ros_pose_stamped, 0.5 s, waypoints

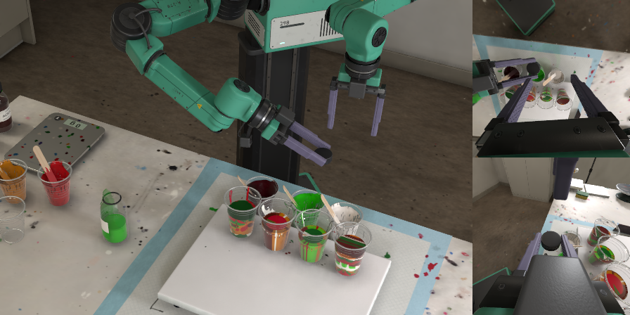R 451 -113 180, 51 72 -47, 82 -58 1, 39. L 485 -68 270, 0 0 -100, 55 84 0, 80. Camera 1638 -747 1264, -72 26 -64, 33 94 2
right_pose: {position: {x: 0.4506, y: -0.1130, z: 0.1796}, orientation: {x: -0.761, y: -0.394, z: -0.459, w: 0.234}}
right_gripper: {position: 0.0394}
left_pose: {position: {x: 0.4855, y: -0.0678, z: 0.2702}, orientation: {x: 0.287, y: 0.958, z: -0.002, w: 0.000}}
left_gripper: {position: 0.0799}

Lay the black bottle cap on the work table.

right_pose: {position: {x: 0.3802, y: -0.2080, z: 0.1436}, orientation: {x: -0.794, y: -0.322, z: -0.478, w: 0.191}}
right_gripper: {position: 0.0296}
left_pose: {position: {x: 0.4955, y: -0.0585, z: 0.2873}, orientation: {x: 0.286, y: 0.958, z: 0.000, w: 0.000}}
left_gripper: {position: 0.0800}
